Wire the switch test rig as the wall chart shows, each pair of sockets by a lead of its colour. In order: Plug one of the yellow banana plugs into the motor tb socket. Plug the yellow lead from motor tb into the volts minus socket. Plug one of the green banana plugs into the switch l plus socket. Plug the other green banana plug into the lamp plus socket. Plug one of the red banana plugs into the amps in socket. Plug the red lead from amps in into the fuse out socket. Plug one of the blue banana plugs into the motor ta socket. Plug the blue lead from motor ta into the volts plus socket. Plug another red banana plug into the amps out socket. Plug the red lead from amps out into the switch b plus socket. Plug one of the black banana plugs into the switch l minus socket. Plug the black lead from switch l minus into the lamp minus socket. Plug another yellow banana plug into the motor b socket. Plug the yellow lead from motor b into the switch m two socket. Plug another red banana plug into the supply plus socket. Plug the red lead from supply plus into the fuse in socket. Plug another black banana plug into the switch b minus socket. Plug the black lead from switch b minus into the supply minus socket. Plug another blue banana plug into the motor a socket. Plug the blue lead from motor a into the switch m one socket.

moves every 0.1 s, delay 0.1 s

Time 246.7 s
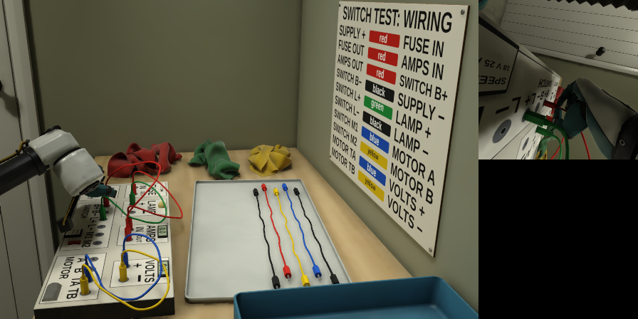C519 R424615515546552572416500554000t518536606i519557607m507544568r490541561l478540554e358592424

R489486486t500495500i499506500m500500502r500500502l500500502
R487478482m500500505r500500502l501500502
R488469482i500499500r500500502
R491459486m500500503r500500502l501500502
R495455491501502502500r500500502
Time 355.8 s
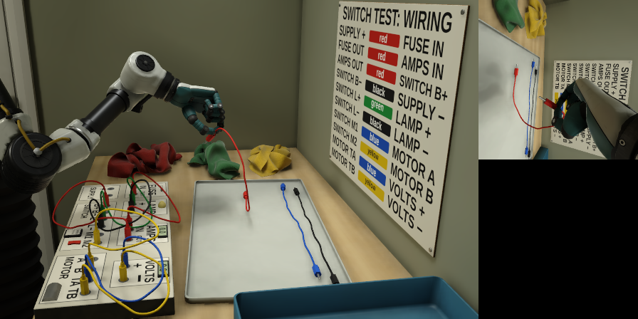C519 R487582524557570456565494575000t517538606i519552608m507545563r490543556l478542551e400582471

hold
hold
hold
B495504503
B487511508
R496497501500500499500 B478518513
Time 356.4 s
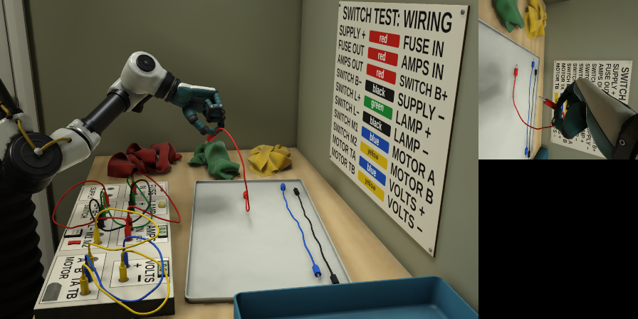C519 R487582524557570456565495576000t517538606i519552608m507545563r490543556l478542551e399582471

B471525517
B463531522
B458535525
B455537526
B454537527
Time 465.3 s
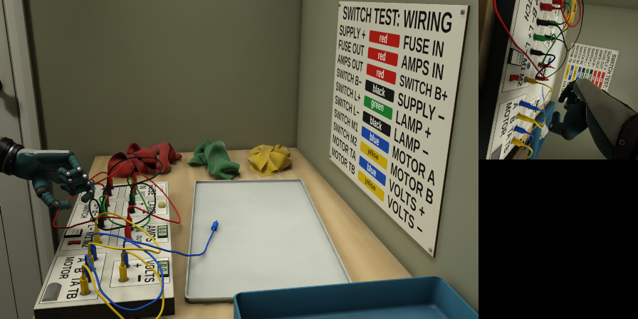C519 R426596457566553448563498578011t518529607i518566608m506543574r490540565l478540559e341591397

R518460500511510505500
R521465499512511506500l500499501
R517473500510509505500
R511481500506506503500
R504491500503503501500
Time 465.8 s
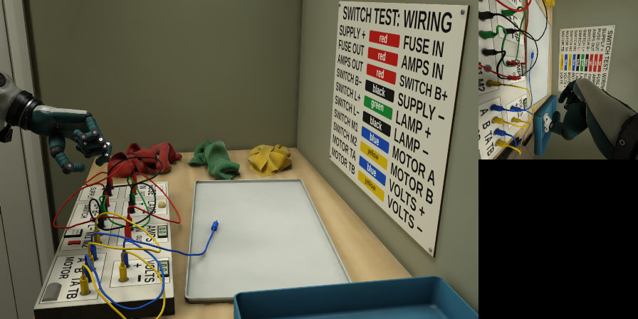C519 R435580457553568449574491566010t518529607i518565608m506543574r490540566l478539560e361580398

R501495501
hold
hold
hold
B502500500
B509502500
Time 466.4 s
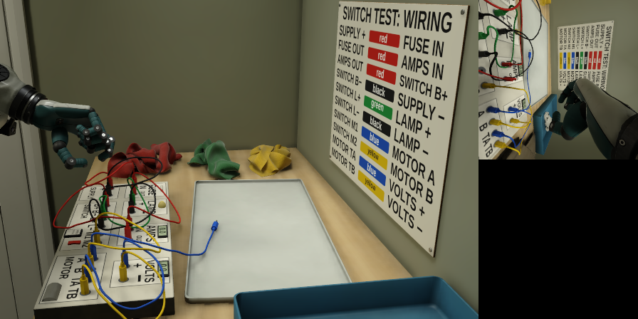C519 R436578456552569449576491565010t518529607i518565608m506543574r490540566l478539560e364578399

B519504500
B529505499
B538506499
B543507500
B546508500
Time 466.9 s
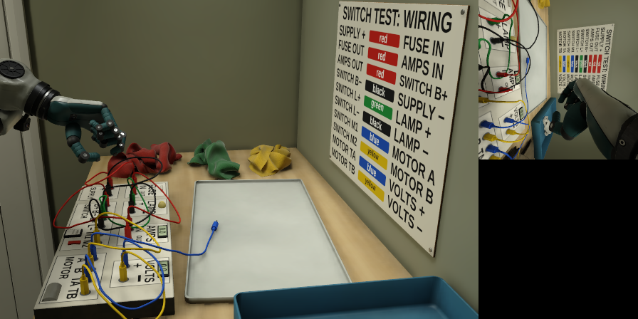C519 R440578467552569449576490565010t518529607i518565608m506543574r490540566l478539560e368579410

B546508499
B545507499
B540506500
B534506500
B526505500
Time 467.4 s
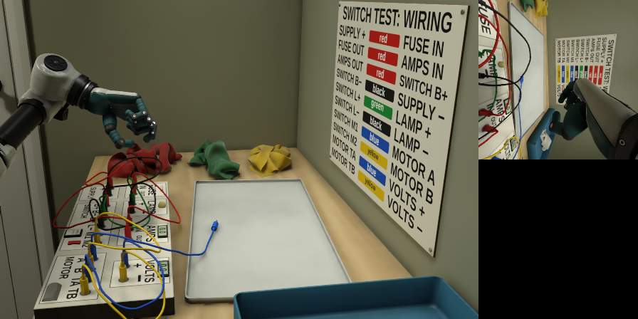C519 R451578489552569449576491565010t518529607i518565608m506543574r490540566l478539560e379578431

B516503500
hold
hold
R498498498
hold
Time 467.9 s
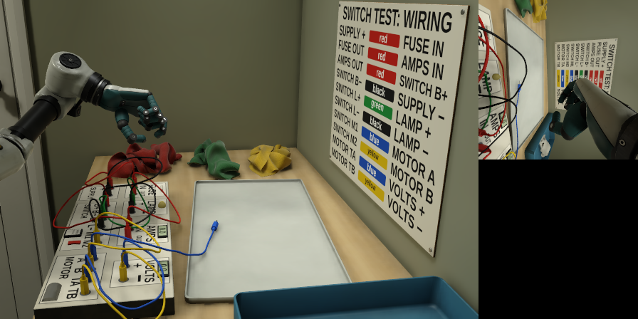C519 R454578496552569449576491565010t518529607i518565608m506543574r490540566l478539560e383577437

hold
hold
hold
hold
R499499500
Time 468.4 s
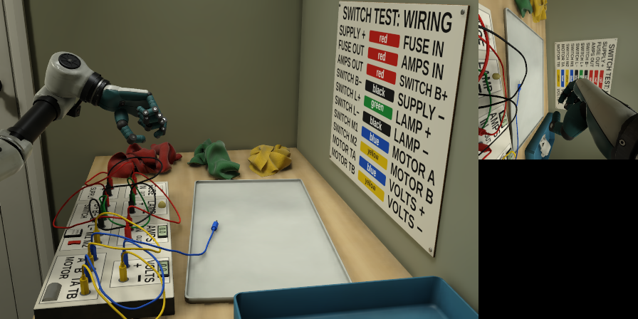C519 R454578496552569449576491565010t518529607i518565608m506543574r490540566l478539560e382578438

R504500500503502501500
R510502500506505503500
R517504500510509504500
R522507499513511505500
R525508499515512506500
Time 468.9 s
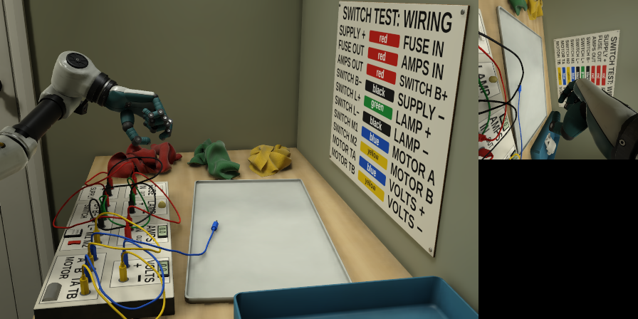C519 R458580496546574451580489559010t518529607i518565608m506543574r490540566l478539560e385576438

R525508498515512507500
R525508498515512507500
R524508499514512506500
R524508499514512506500
R524508499515512506500
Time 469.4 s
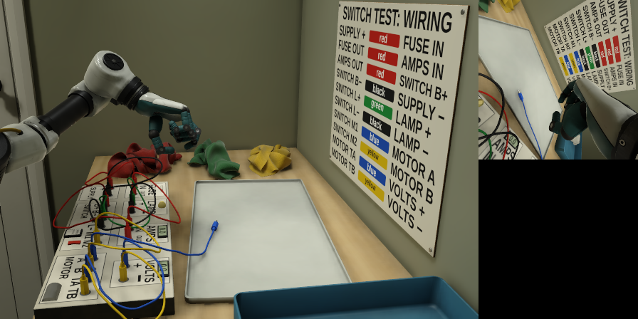C519 R470586495527589464592487537010t518529607i518565608m506543574r490540566l478539560e392569439

R524508498515512506500
R524509498514512506500
R521515498514512505500
R516523499514512505500
R510534499513511504500
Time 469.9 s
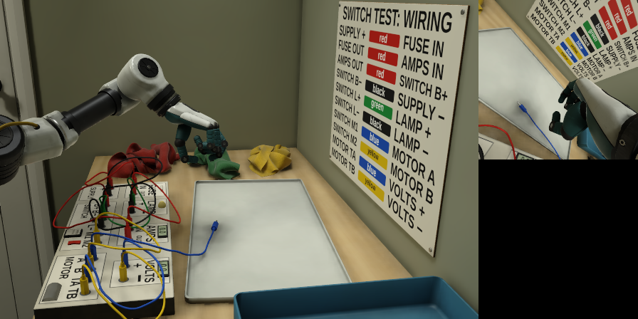C519 R482592495511598484599491514010t518529607i518565608m506543574r490540566l478539560e396567445

R505543499512510504500
R501549499511509504500
R499549499510508503500
R498538499508506502500
R498524500505504501500
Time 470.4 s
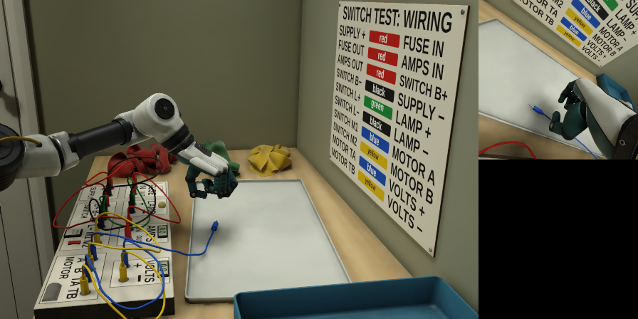C519 R485614495502600504600499495010t518529607i518565608m506543574r490540566l478539560e392573449

R499510500
R499502500
hold
hold
hold
R499504501501505500500
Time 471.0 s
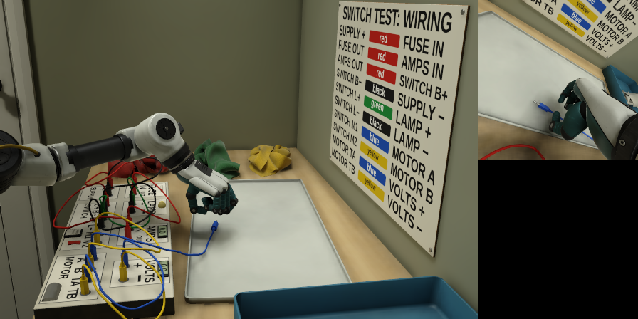C519 R485621495501600508600500492010t518529607i518565608m506543574r490540566l478539560e390575450

R499511502501509500500
R499517502501511500500
R499517502500510499500
R499515501500507499500
R499512500
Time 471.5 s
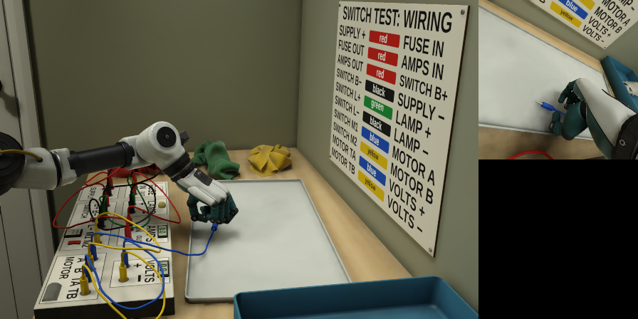C519 R485627496502600509598500479010t518529607i518565608m506543574r490540566l478539560e389578456

R499508499500501500500
R499505500
hold
hold
hold
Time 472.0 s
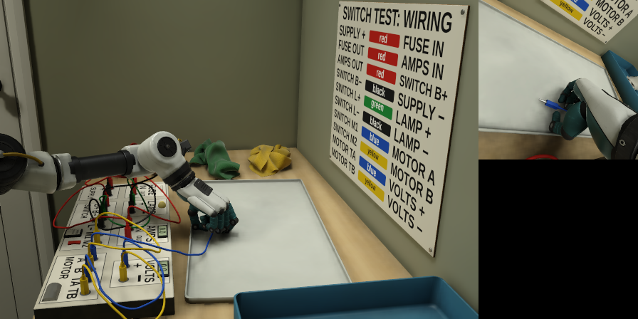C519 R485632496502600509597500476010t518529607i518565608m506543574r490540566l478539560e388579459

hold
hold
R498498499
hold
Rt499499500
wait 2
Rt500504500i501495500
hold
Ri500495500
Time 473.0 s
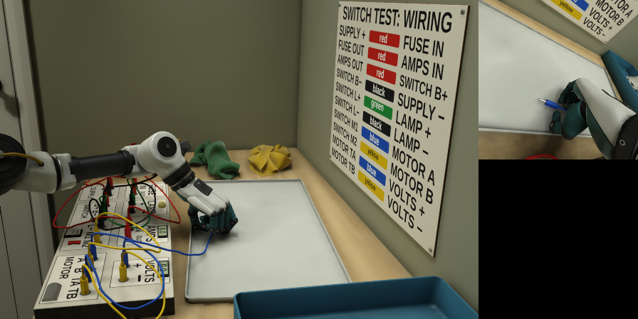C519 R485632496502600509597500476007t518531606i518563608m506543574r490540566l478539560e388579459

Rt500502500i500495500
Ri500495500
Rt500498500i501495500
Rt500496500i501495500
Ri501495500
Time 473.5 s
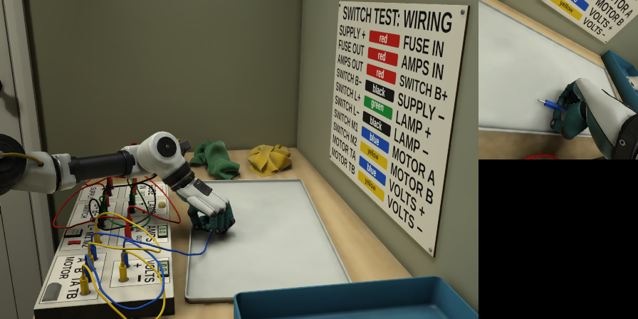C519 R485632496502600509597500476002t518533606i519556608m506543574r490540566l478539560e388579459

Rt500503499i500498498
Rt501509497i501495496m500500498r500500498l501501498
Rt501512495i501493494m500500497r500500497
Rt500506498i500496498m500500497l501501497
R499496500t500505498i501496498m500500497r500500497
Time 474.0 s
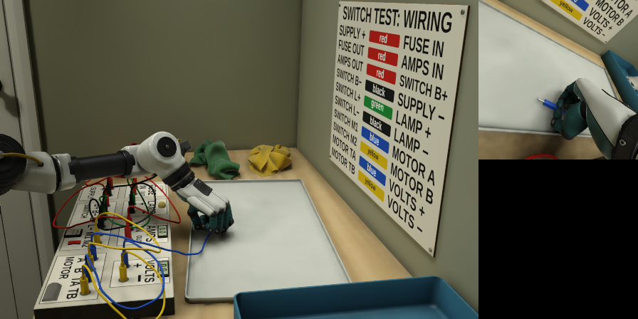C519 R485632496502600509597500476000t518536605i519552606m506544572r490541564l479540558e388579459

R499494500t500506498i501495498m500500497r500500497l500500498
R499492500m500500497r500500497l500500498
R498490500t501507497i501494497m500500497r500500497l500500498
R498486500i501493497m500500497l500501498
R499480500t501508496m500500497r500501497l500501498
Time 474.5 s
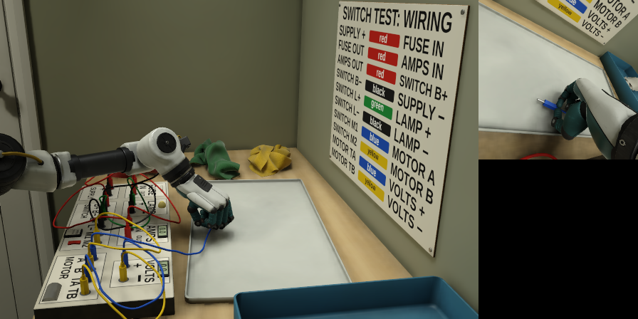C519 R485629496502600509597500476000t518536606i519552607m506544567r490540560l479540554e388579458

R499478500i502493496m500500497l500501498
R499480500t501509496i502492496l500501498
R498486500i500492495m500501498r499501499l500501498
Rt501509495r499501499
Rt502510495i499492495
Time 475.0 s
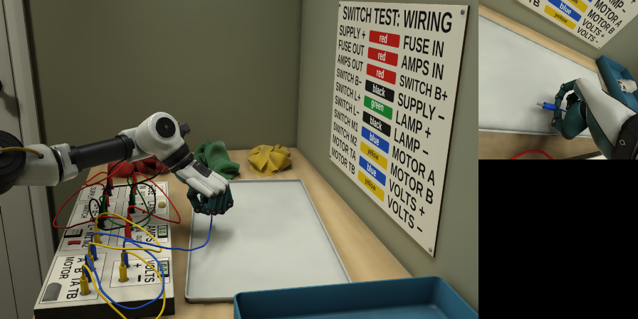C519 R485622496502600509597500476000t517537606i523551608m506544563r490542557l478542551e390577455

Rr500501499
Rt502510495
Ri502491494
hold
hold
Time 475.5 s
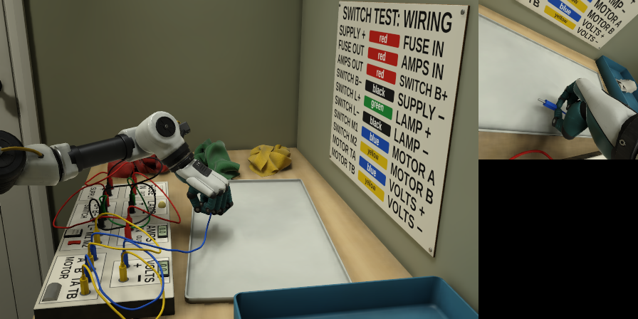C519 R485621496502600509597500476000t516537606i519551608m506545563r490543556l478542551e390576455

R495488498496498499500
R491476495493496499500
R486461491488494498500
R482453489485492498500t502511494i502490493
R479452487483491498500t502512493i502489492
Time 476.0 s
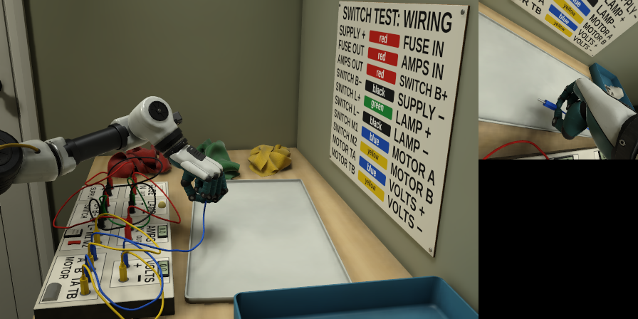C519 R481611493504600498598495482000t516537606i519551608m506545563r490543556l478542551e390575450

R478457486483490498500
R476468485482490498500
R474477484482491499500
R472487483482491499500
R472493483482491498500
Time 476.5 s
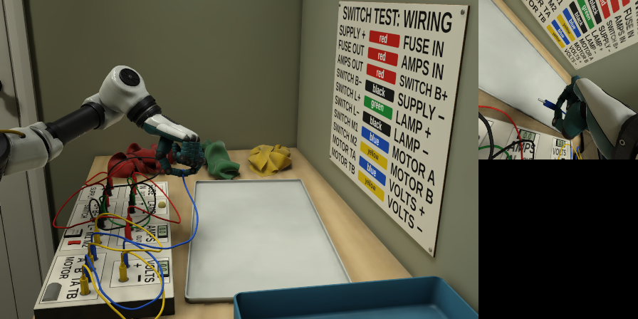C519 R469594484512594467599489503000t516537606i520551608m506545563r490543556l478542551e391568435

R470498482482490498500
R470498482483490498500
R470498482482490498500
R471498482482491498500
R472500483483491498500
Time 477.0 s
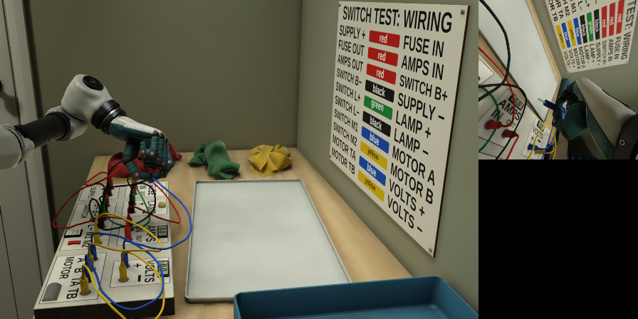C519 R456594474522581445597488522000t516537606i520551608m506545563r490543556l478542551e388562423

R473500484483491498500
R475499486482491498500
R477500487482491498500
R478501488482491499500
R480503490484491498500
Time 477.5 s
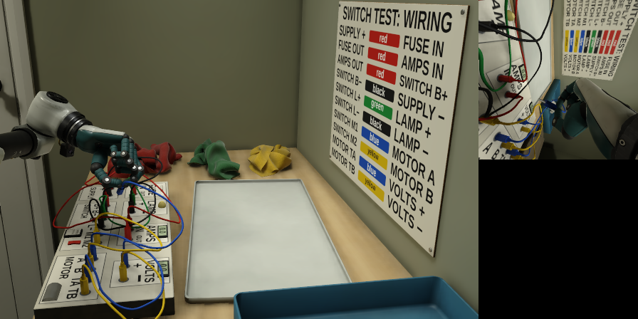C519 R445593466536560429591493540000t516537606i520551608m506545563r490543556l478542551e383558414

R482508495487493498500
R483516500490495499500
R485524507494498500500
R488528511497499500500
R491524511
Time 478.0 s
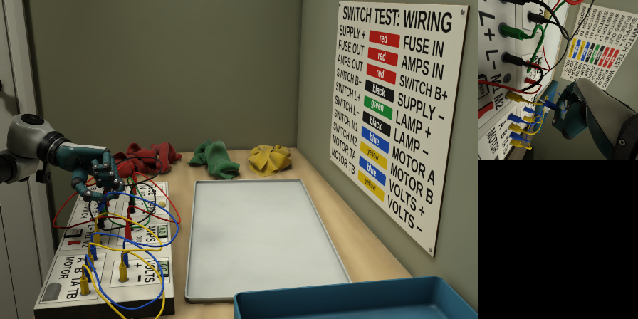C519 R437600464543546423587500549000t516537606i520551608m506545563r490543556l478542551e364576417

R494516508
R497507504
hold
hold
hold
